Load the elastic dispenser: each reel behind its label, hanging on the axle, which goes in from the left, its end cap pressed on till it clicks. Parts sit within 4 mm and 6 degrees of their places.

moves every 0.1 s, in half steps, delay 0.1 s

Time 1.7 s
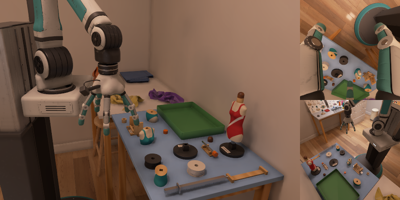C522 R467591429500600500497500600158t500410647i585472647m553573647r447573647l415472647e405471485

hold
B501495500
B502483500
R500500496 B504467500
B506454500
B507448500
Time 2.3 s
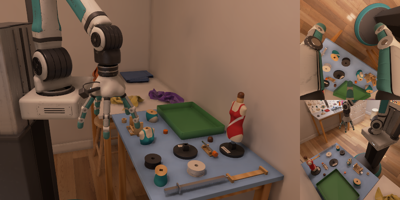C522 R468591420500600500497500600158t500410647i585472647m553573647r447573647l415472647e406471478

B507450500
B506459500
B504473500
B501489500
hold
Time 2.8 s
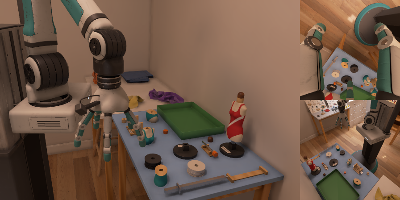C522 R472591398500600501497499600158t500410647i585472647m553573647r447573647l415472647e410471455

hold
hold
hold
hold
hold
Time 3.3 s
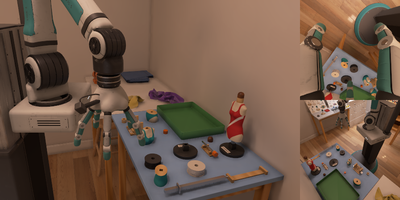C522 R472591399500600500497500600158t500410647i585472647m553573647r447573647l415472647e410471455

hold
R500498500
R500492500e500492500
R499480498e500480500
R499466498e500466500
R500456500e498460501
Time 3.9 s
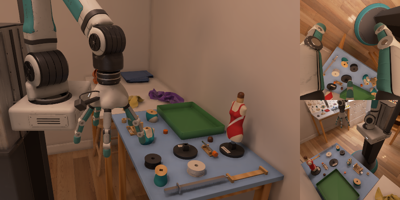C522 R472588399500600500497500600158t500410647i585472647m553573647r447573647l415472647e410469455

R500446500e494458505
R500450500e495458504
R499456498e500458500
R499460498e502458499
R499460498e500458500
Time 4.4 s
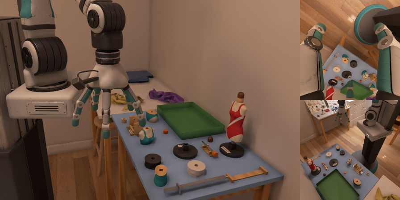C522 R472575399500600500497500600158t500410647i585472647m553573647r447573647l415472647e409458456

R500458500e500458500
R500458500e500458500
R500460500e502458499
R500460500e502458499
R499458498e500458500
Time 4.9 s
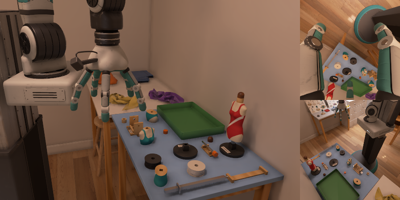C522 R472564399500600500497500600158t500410647i585472647m553573647r447573647l415472647e409447456

R499458498e500458500
R500460500e502458499
R500466500e505458496
R499476498e506464495
hold
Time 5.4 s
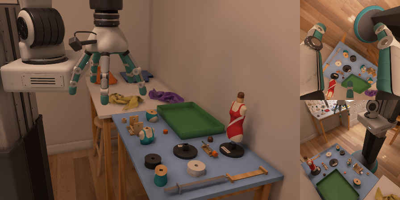C522 R472554399500600500497500600158t500410647i585472647m553573647r447573647l415472647e410435456

hold
hold
hold
hold
R511506510499498498500t500502500i498501500m499499500r501499500l502501500
